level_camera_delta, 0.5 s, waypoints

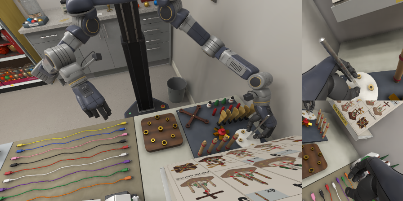R -224 440 332, 1 100 0, 66 0 -75, 19, tips 15 30 125, 23 64 125, 6 63 125, -10 40 66, -22 39 60. L 406 637 319, -26 95 -15, -52 0 85, 20, tips 15 -29 124, 24 -64 125, 6 -64 125, -10 -40 66, -21 -39 60. Base. Camera 708, -7 76 65, 100 9 0

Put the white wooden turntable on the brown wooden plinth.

R500500500t500500500i500500500m500500500r500500500l500500500 L500500500501500499488t500493500i500507500m500507500r499499500l501500500 B500500500
